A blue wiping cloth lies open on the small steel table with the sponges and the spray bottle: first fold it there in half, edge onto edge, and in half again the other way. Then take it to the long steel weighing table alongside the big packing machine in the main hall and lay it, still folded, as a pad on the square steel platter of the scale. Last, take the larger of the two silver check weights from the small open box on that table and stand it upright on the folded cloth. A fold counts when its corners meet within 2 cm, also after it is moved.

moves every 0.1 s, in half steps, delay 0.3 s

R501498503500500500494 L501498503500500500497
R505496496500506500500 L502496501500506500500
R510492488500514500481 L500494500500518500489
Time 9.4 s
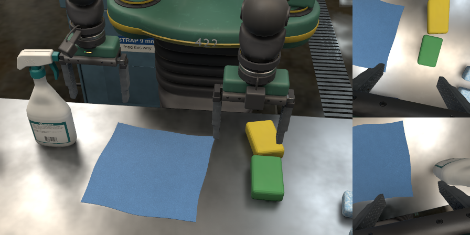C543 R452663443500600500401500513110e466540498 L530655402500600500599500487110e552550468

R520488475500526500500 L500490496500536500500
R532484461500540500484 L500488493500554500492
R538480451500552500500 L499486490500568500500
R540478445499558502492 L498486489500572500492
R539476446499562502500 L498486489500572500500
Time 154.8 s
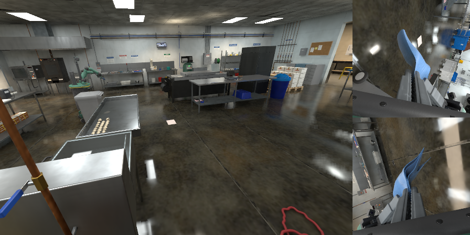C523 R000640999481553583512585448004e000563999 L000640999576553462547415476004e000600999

B564504465
B562504467
B560504468
B558504469
B555504470
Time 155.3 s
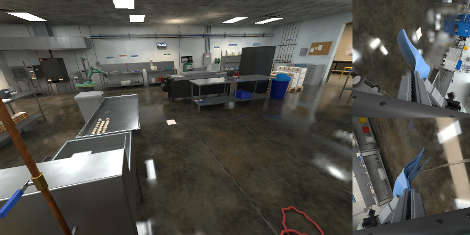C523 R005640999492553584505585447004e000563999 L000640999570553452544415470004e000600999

B552504472
B549504474
B547503475
B544503477
B540503478
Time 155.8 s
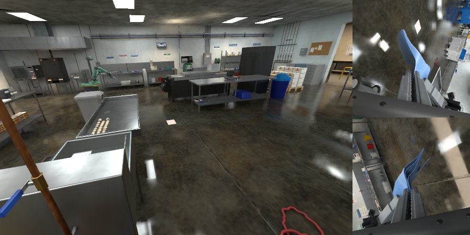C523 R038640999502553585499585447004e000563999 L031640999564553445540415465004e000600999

B536503480
B533503482
B530503484
B527502486
B523502488
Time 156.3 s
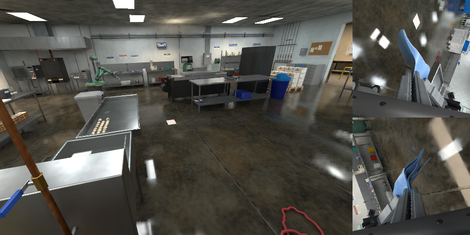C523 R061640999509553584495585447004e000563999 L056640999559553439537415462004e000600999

B519502489
B516501491
B512501494
B508501496
hold
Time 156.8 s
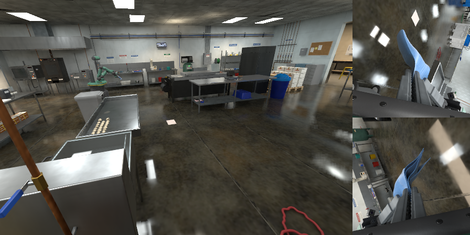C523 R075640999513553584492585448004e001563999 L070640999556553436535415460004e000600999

hold
hold
hold
hold
hold
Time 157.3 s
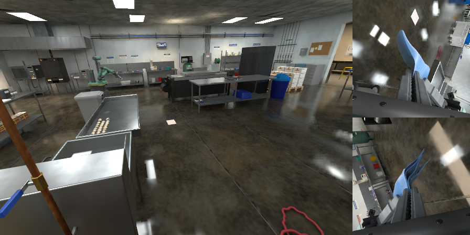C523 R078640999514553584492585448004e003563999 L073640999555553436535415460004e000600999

hold
hold
B501500500
B503500499
B507500498
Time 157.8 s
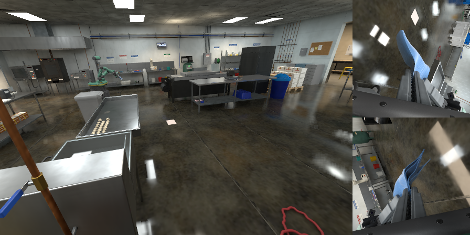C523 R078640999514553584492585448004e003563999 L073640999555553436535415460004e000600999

B511499497
B514499495
B518499494
B522499494
B525499493
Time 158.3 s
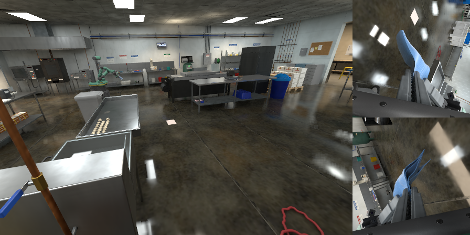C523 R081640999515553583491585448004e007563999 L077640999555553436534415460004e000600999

B528499491
B531498490
B534498489
B538498489
B541498488
